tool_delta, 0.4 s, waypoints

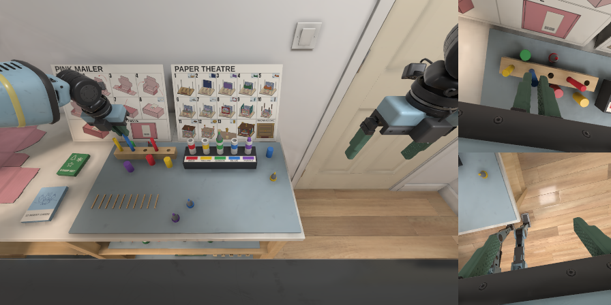R 313 299 250, 0 100 1, 100 0 0, 110. L -367 455 472, 1 97 26, 100 -1 0, 11. Base. Head 0 50. Camera 1395, 0 77 64, 100 0 0

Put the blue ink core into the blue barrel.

R500500500 L519533424500500500498 B500500500
